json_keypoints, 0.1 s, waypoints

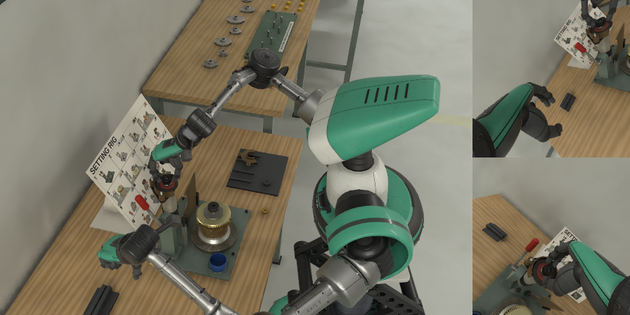R 538 -105 311, -1 0 -100, 99 -15 -1, 27, tips 15 27 124, 24 68 125, 6 69 125, -10 40 58, -21 40 52. L 600 202 313, 0 0 -100, -71 70 0, 45, tips 15 -17 124, 23 -77 125, 6 -77 125, -10 -40 66, -21 -39 60. Base. Camera 350 922 1321, 0 -74 -67, -100 0 1
{"right": {"points": [538.8, -105.6, 430.6, 514.6, -101.7, 310.8, 560.7, -108.8, 310.4], "thumb": [14.8, 27.0, 123.7], "index": [24.3, 67.9, 125.4], "middle": [5.6, 69.1, 125.1], "ring": [-9.5, 40.4, 57.7], "little": [-21.3, 40.1, 51.8]}, "left": {"points": [599.5, 201.8, 433.1, 576.6, 225.3, 313.2, 623.0, 179.5, 313.0], "thumb": [15.2, -17.0, 124.1], "index": [23.5, -77.1, 125.1], "middle": [6.4, -77.1, 125.2], "ring": [-10.0, -40.1, 65.8], "little": [-21.3, -39.2, 59.7]}, "base": [0.0, 0.0, 0.000]}

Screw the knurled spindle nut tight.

{"right": {"points": [537.5, -106.6, 430.2, 515.5, -114.9, 310.1, 559.7, -97.3, 310.2], "thumb": [14.9, 26.4, 123.6], "index": [24.2, 67.8, 125.3], "middle": [5.6, 68.1, 125.1], "ring": [-9.6, 40.4, 57.8], "little": [-21.3, 40.1, 53.8]}, "left": {"points": [599.5, 202.2, 432.0, 576.7, 225.5, 312.1, 622.7, 180.1, 311.9], "thumb": [15.3, -16.7, 124.1], "index": [23.4, -77.3, 125.0], "middle": [6.3, -77.2, 125.3], "ring": [-10.1, -40.1, 65.9], "little": [-20.8, -39.4, 59.9]}, "base": [0.1, 0.0, -0.001]}
